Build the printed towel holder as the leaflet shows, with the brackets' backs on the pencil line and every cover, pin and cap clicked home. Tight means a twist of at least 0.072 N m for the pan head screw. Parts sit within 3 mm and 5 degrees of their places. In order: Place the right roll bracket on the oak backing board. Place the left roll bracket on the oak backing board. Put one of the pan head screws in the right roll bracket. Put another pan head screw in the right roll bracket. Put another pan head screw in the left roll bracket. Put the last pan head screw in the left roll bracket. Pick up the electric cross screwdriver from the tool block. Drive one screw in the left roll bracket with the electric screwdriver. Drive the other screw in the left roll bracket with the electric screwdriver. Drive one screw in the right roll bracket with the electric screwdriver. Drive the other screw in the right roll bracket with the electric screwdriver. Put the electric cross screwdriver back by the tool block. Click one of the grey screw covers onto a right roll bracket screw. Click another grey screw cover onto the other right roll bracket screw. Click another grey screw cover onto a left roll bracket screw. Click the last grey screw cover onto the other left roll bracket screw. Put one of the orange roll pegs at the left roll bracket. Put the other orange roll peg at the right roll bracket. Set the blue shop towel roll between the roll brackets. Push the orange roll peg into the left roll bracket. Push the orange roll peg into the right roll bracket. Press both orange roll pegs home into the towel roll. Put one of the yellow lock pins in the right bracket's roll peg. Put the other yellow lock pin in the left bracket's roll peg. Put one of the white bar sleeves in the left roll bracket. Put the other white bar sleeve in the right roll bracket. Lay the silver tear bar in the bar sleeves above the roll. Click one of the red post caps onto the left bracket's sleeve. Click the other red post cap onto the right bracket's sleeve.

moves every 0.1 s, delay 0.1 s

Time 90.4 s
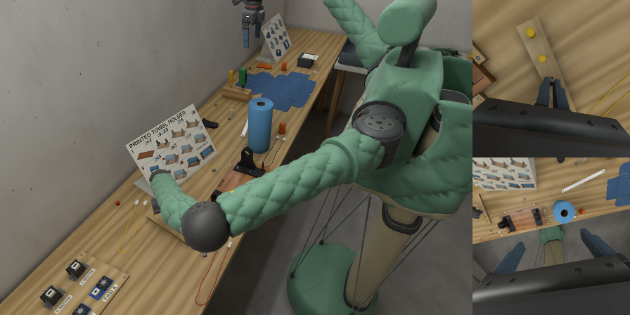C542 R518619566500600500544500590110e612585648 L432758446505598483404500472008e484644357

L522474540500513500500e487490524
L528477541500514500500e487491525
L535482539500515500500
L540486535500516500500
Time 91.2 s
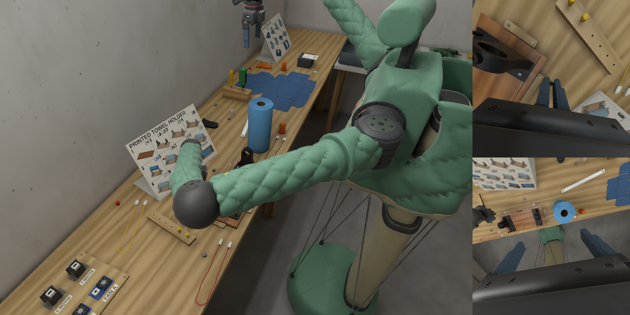C542 R518619566500600500544500590110e612585648 L460746474498598483401500513008e478639370

L552509511500516500500
L551512504500515500500e496509511
L548514497500514499500e497508508
L539514490500510499500e500509500
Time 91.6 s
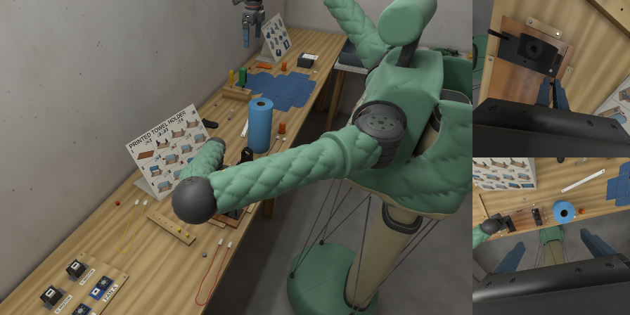C542 R518619566500600500544500590110e612585648 L481751477494598484406500534008e477641373

L530514484500507500500e502509496
L520511484e503508493
L513511487500502500500e502508496
L507509493
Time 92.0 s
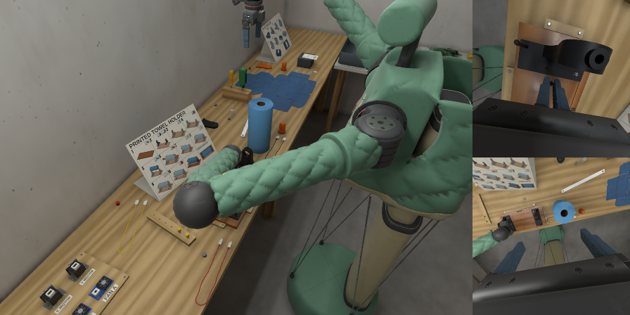C542 R518619566500600500544500590110e612586648 L492757472492598485410500543008e479645369

L503508498
hold
L501500500
hold
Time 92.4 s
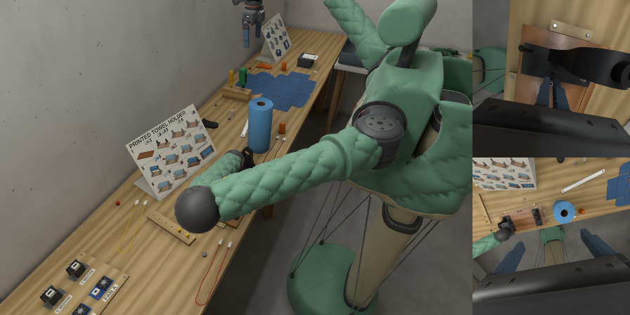C542 R518619566500600500544500590110e612585648 L493760471492599485410500543008e479646369

hold
hold
L501499500
hold
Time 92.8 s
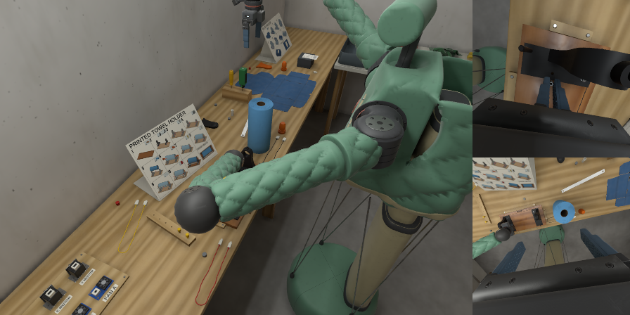C542 R518619566500600500544500590110e612585648 L493760470492599485410500543008e479646369

L501500500
hold
hold
L501498500
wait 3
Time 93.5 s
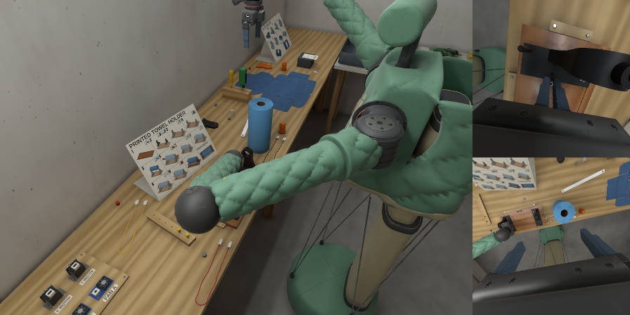C542 R518619566500600500544500590110e612585648 L493760470492599485410500543008e479646369

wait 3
L500500496
L498501493
L497501492
L498501493
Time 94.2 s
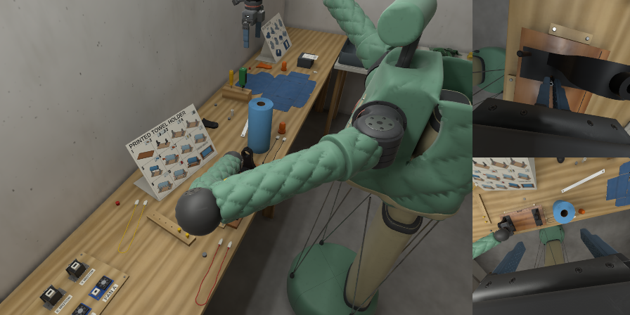C542 R518619566500600500544500590110e612585648 L492761468492599485410500543008e480646367

L499502495
L500503498
L501503500
L502503500
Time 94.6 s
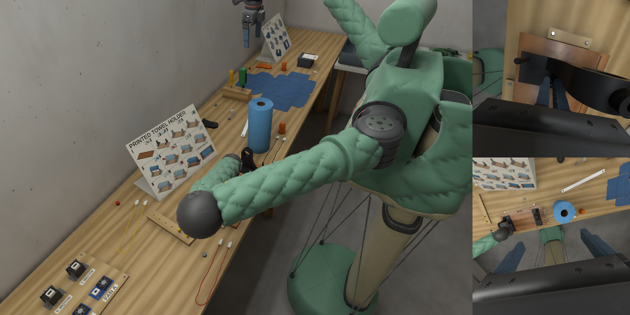C542 R518619566500600500544500590110e612585648 L491762467492599485410500543008e480647366

hold
hold
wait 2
L501500500
L501500501500500500509
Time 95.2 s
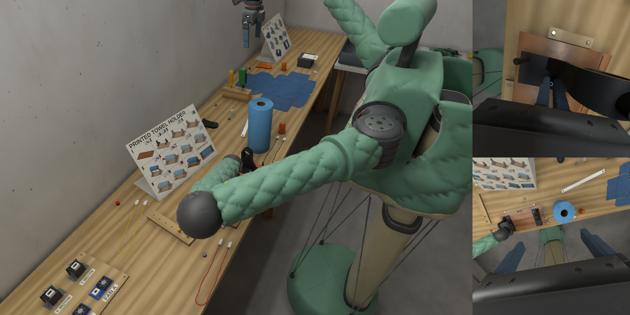C542 R518619566500600500544500590110e612585648 L491763467492599485410500543008e480647366

L501500501
hold
hold
hold
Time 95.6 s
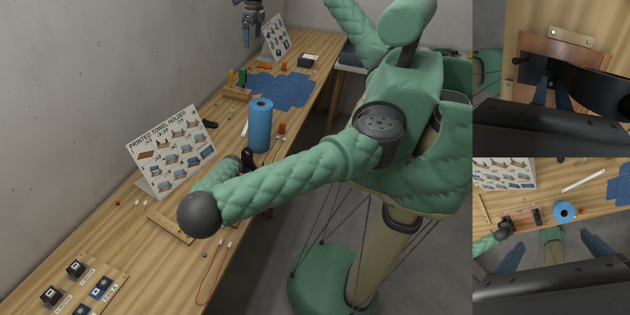C542 R518619566500600500544500590110e612585648 L491763467493599485410500543017e480648366

hold
R502506512500504500500 L501487501
R501515526500508500500 L499474503
R500523540500512500500e515519513 L492463510e497481505
R500528548500514500460e518521514 L486457517e495478510
R500530552500516501460e520522514 L482450517e496475508
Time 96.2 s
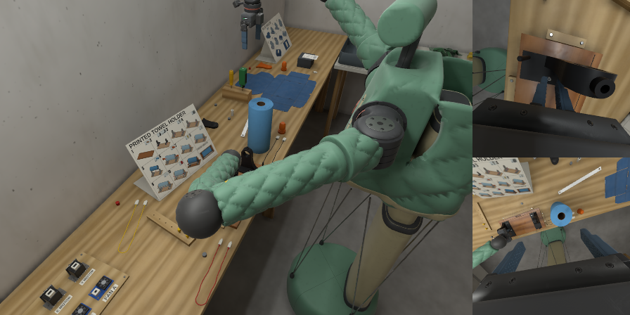C542 R518626577501600500555499584110e620592653 L489753470492599485410500543017e479640367

R500530552500516501460e518523513 L483447509e500476500
R500528549500515500478e516521511 L486448493e507477486
R499529548500515500500e514520509 L488452477
R499528546501515500500 L491463461
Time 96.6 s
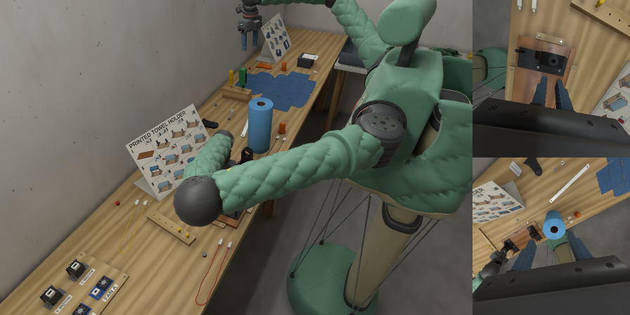C542 R517640600501600499572500569062e630600658 L482731471492598484410500543017e483630359

R499528547501516500500 L494475451
R498529549501516500500 L495488444
R498530549500515500500e508517505 L495498443e533504452
R498530549500515501500e506514504 L492507444e534506458
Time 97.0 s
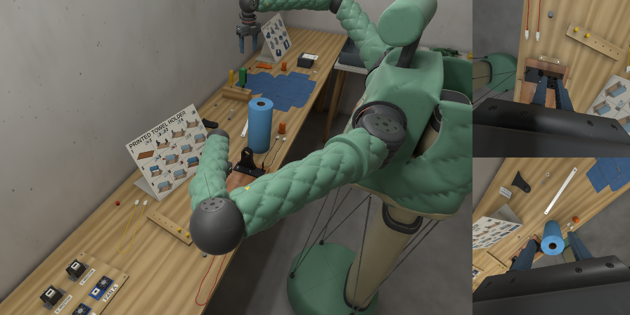C542 R516652620501600500586499551062e637608661 L479723451492599485410500543017e498630336

R498531551501516501500e505514504 L490512445e535509462
R499529549501515500500e502515503 L488518449e529511468
R499529549500515500500e499513502 L486522451
R499530550500516500500 L483526454
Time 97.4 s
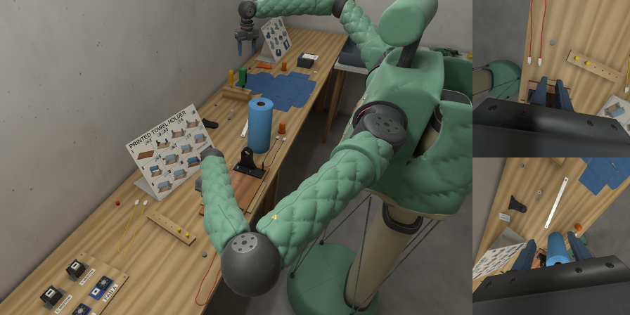C542 R515666641500600500595500530062e641614663 L474729428493599485410500543017e514635320

R499530549501515501500 L481526460
R499531550501515500500 L481525467
R499531550500516500500 L484521475
R499531549500516501500 L489514484
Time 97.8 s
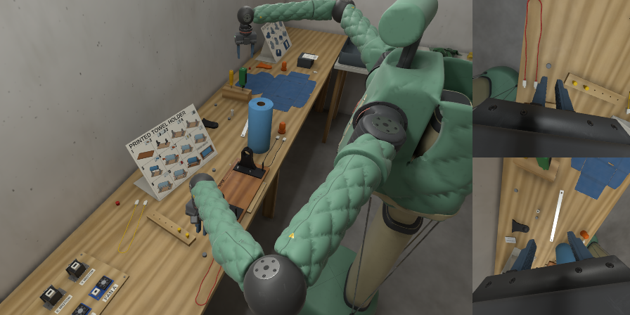C542 R514679662501600500600499508062e641620664 L466740412493599485410500543017e520638314

R500531548501515501500e488511500 L493508490
R500531547501515500500e483510499 L497503495
R499531548501515500500e481510498
R499532546500515501500
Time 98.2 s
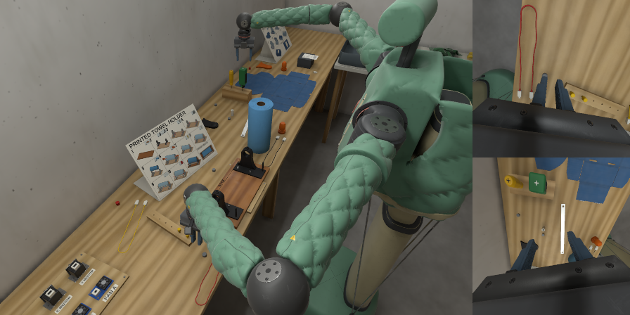C542 R514693682501600500599499486062e639624664 L463744408493599484410500543017e521638314

R499530543500515501500
R499527537501513500500
R499522529501510500500
R500515520501507501500
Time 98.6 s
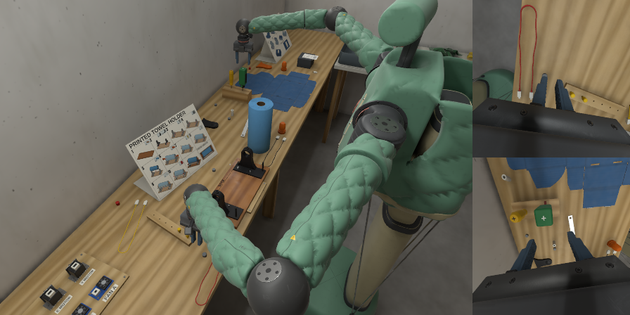C542 R513705699501600500594499466062e633629664 L463744409493598484410500543017e521638314

R501510513501504501500
R501503506
R501499500500501500500
hold
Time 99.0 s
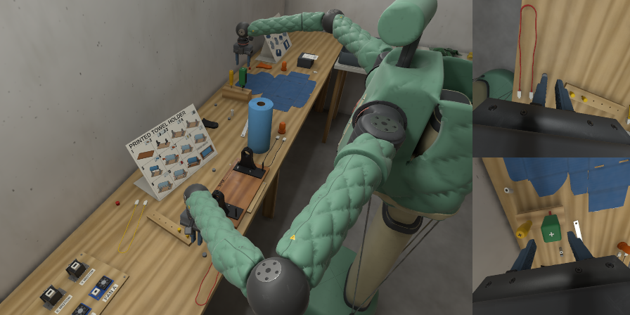C542 R513710705500600500592500461062e632631664 L463744409492599484410500543017e521638314

hold
hold
R501499500
R501498500
hold
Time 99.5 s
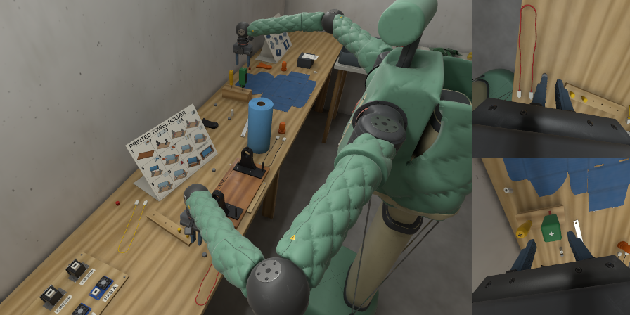C542 R513709704500600500592500461062e632631664 L463744409493599484410500543017e521638314

hold
R502498499
hold
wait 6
R502511500500503501500
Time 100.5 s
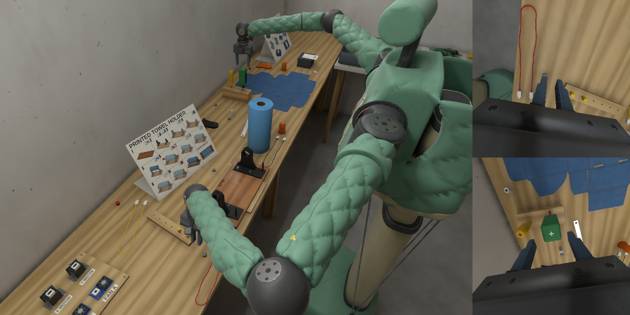C542 R513709704500600500592500461062e632631664 L463744409493599484410500543017e521638314

R503525501499505501500
R503535501499504501500e486513497
R501536500e483514497
R500535500
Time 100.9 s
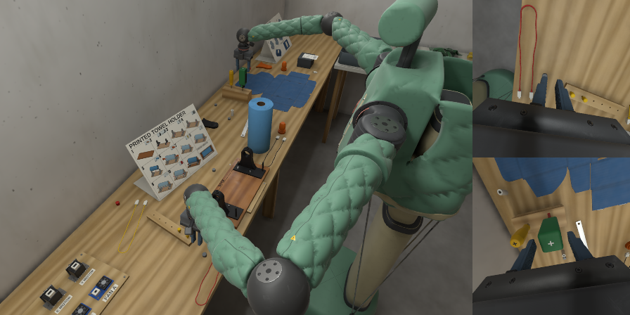C542 R513722705499600499590501456062e630635663 L463744409493599484410500543017e521639314

R501532499
R501524499
R502516499
R501506499
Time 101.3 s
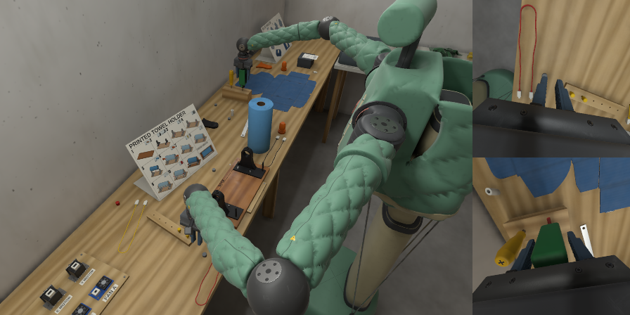C542 R513734705499600499590501456062e629640663 L463744409493599484410500543017e521639314

R501501499
hold
hold
hold
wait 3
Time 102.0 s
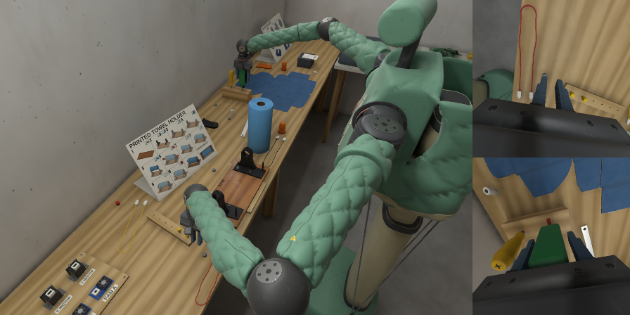C542 R513734704499600499590501456062e628640663 L463744409493599485410500543017e521639314

hold
R501498499500500500460
R501498499500500500460
R501498499500500500460
R502498500500500500460
R502498500500500500490
R501498500501500500490
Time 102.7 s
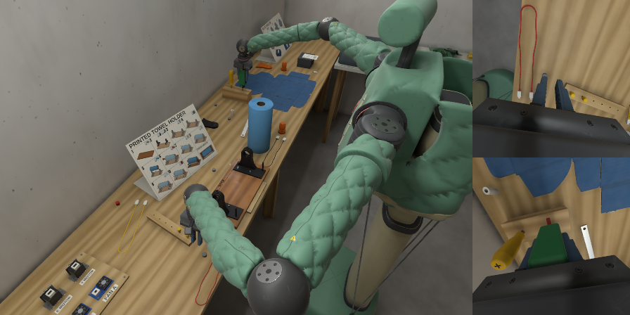C542 R513734704499600499590501456042e628640663 L463744409493599485410500543017e521639314

R501498500501500500490
hold
hold
hold
hold
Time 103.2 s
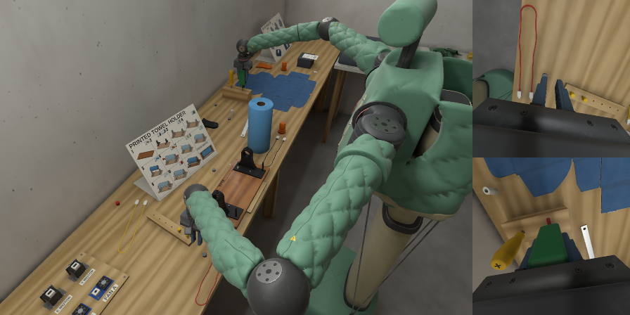C542 R513734704499600499590501456042e628640663 L463744409493599485410500543017e521639314

R502488500
R501476500
R501465499
R500458498501501499500
R497452494501502499500e491484498
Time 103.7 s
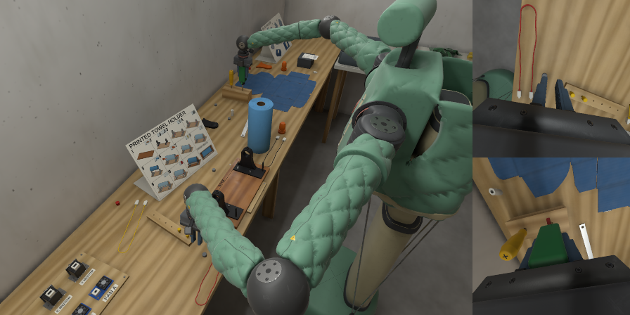C542 R513725704499600500590501456042e631635664 L463744409493598484410500543017e521639314

R493452487500503499500e488482497
R488459472500505500500e487484497
R483467458500508500500e486487496
R483477449500509500500e485491496
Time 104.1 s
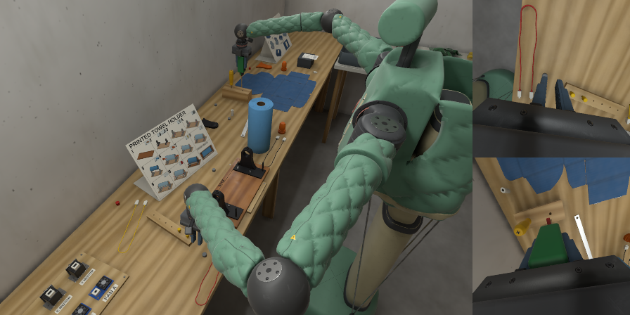C542 R509708696500600500587500451042e630628663 L463744409493598484410500543017e521639314

R485483445500509500500e485493496
R488489443499508500500e484495496
R488491442499508500500
R489492443500509500500
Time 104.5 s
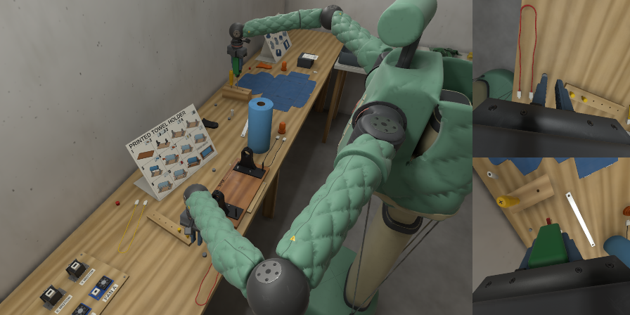C542 R502702674500600500580500440042e628624662 L463744409493599485410500543017e521639314

R489494442500509500500
R490495442499509500500e478496494
R490496442499508500500e475496493
R490496442500508500500e473496492
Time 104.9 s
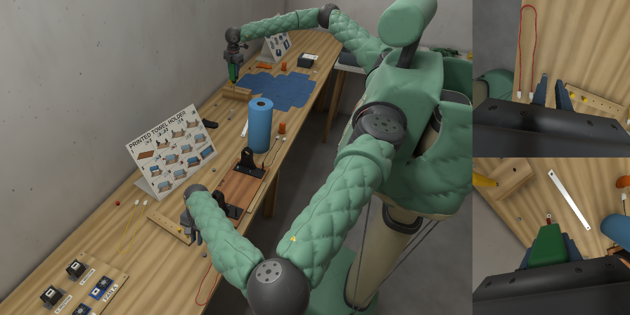C542 R497700649500600500571500430042e622622661 L463744409493599485410500543017e521638314

R491497443500509500500e472497491
R492497443500509500500e470497490
R492498443499509500500e469498489
R492498442499508500500e468497488
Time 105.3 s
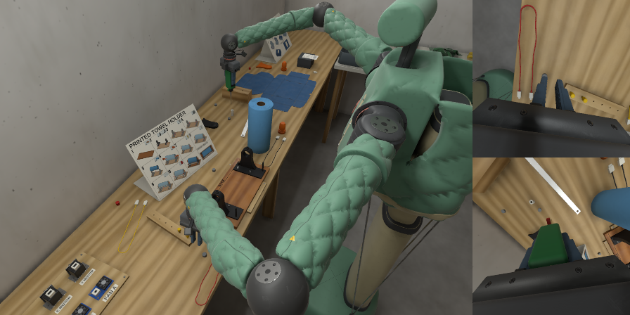C542 R493700625500600501562500422042e612620657 L463744408493599485410500543017e521638314

R493499443500508500500
R493499443500509500500
R493500442500509501500
R493500443500508501500e463500482
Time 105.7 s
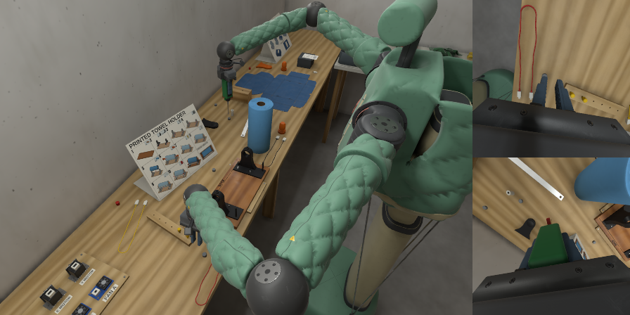C542 R489700601500600500552500414042e600619653 L463744408493599485410500543017e521638314

R493501442499508500500e460499479
R494502442499509500500e459499477
R494502444500509500500
R494503443500509500500
